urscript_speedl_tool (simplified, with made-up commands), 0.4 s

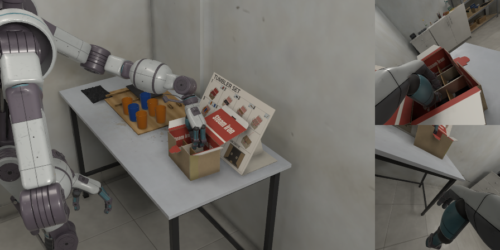R -389 1241 1439, 0 100 1, 100 0 -3, 97, tips 22 -1 153, 30 117 154, 6 117 154. L 22 1126 1703, 3 100 -8, -47 9 88, 0, tips 21 -48 153, 34 -66 154, 9 -66 154. Base. Camera 1926, -1 52 86, 100 1 0

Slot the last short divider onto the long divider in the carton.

right: speedl(in_tool([0.000, 0.000, 0.000, 0.00, 0.00, 0.00]), a=5)
right: rq_move(46)
right: set_thumb([0.000, 0.000, 0.000])
right: set_index([0.000, 0.000, 0.000])
right: set_middle([0.000, 0.000, 0.000])
left: speedl(in_tool([-0.001, 0.003, 0.029, 0.00, 0.00, 0.00]), a=5)
left: rq_move(255)
left: set_thumb([0.000, 0.000, 0.000])
left: set_index([0.000, 0.000, 0.000])
left: set_middle([0.000, 0.000, 0.000])
set_base([0.000, 0.000, 0.000])
